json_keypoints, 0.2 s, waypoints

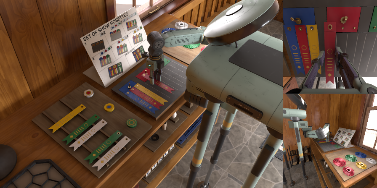R 514 -45 78, -2 1 -100, -1 -100 -1, 29. Base. Camera -161 848 1132, 45 -52 -72, -76 -65 0
{"arm": {"points": [515.9, -45.7, 197.8, 513.9, -20.4, 78.0, 513.2, -69.7, 77.7]}, "base": [0.0, 0.0, 0.000]}

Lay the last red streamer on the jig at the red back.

{"arm": {"points": [514.7, -50.6, 175.8, 512.2, -25.6, 55.9, 512.7, -74.5, 55.7]}}
